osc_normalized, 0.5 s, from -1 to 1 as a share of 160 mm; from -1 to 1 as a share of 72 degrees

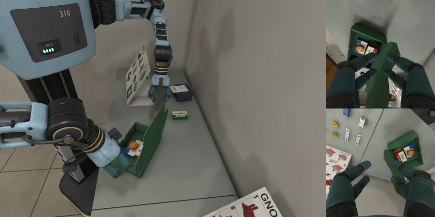R 469 -120 1090, 14 35 -93, -94 35 -1, 40, tips 19 -27 131, 19 30 131, -19 30 131, -19 -32 131. L 368 239 1030, 18 -29 -94, 81 58 -2, 18, tips 19 18 130, 19 -16 129, -19 -16 129, -19 15 129. Base. Camera 684 -289 1524, -36 66 -66, 84 54 8

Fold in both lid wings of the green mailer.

[0.028, 0.139, -0.226, -0.005, 0.017, 0.134, 0.60, 0.000, 0.015, -0.003, 0.000, -0.026, -0.006, 0.000, -0.029, -0.006, 0.000, 0.034, -0.006, 0.176, 0.174, -0.001, -0.013, -0.006, -0.064, 0.51, 0.000, 0.022, 0.008, 0.000, -0.037, 0.013, 0.000, -0.037, 0.013, 0.000, 0.041, 0.013, 0.000, 0.000, 0.000]
